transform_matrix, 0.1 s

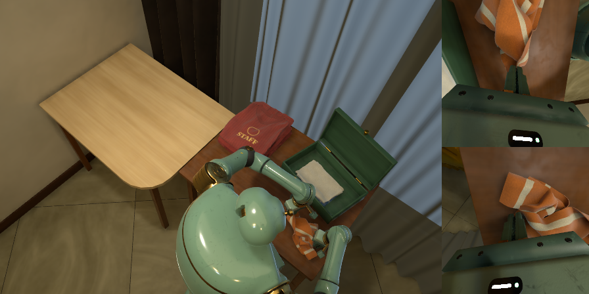R 440 -66 15, -13 18 -98, -58 78 22, 4. L 404 97 96, -1 0 -100, -100 9 1, 2. Base. Camera -196 -292 1615, 26 47 -84, 89 -46 2
right matrix: -0.802 -0.583 -0.128 0.440 -0.597 0.782 0.179 -0.066 -0.004 0.220 -0.976 0.015; gripper: 0.004
left matrix: -0.090 -0.996 -0.012 0.404 -0.996 0.090 0.002 0.097 -0.001 0.012 -1.000 0.096; gripper: 0.002
base: 0.000 0.000 0.000

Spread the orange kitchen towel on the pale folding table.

right matrix: -0.803 -0.579 -0.143 0.439 -0.597 0.779 0.194 -0.064 -0.001 0.241 -0.970 0.013; gripper: 0.000
left matrix: -0.089 -0.996 -0.011 0.404 -0.996 0.089 0.003 0.097 -0.001 0.012 -1.000 0.096; gripper: 0.000
